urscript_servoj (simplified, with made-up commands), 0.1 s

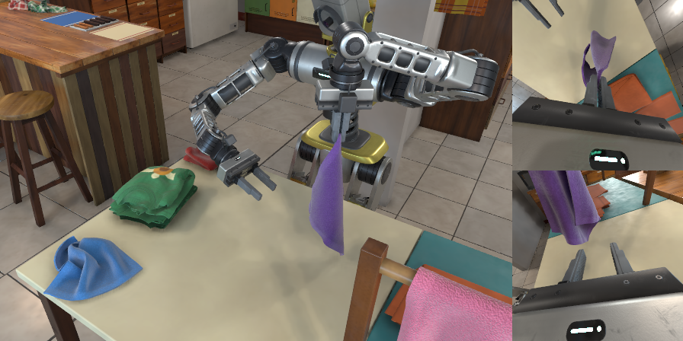R joints 50 34 -57 94 -70 45 -55, 477 26 984, 10 95 -31, 99 -10 0, 46. L joints 125 39 -97 88 -63 106 -90, 439 194 1185, 0 0 -100, -63 78 0, 4. Torso joints 414. Base. Camera 1223 538 1659, -67 -48 -56, -59 81 1
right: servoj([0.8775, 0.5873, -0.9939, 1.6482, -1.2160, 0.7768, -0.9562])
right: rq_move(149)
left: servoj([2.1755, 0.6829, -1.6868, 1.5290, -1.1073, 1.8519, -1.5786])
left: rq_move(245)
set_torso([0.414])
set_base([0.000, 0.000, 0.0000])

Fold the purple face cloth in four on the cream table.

left: servoj([2.1753, 0.6827, -1.6864, 1.5288, -1.1075, 1.8524, -1.5815])
left: rq_move(255)
set_base([0.000, 0.000, 0.0002])
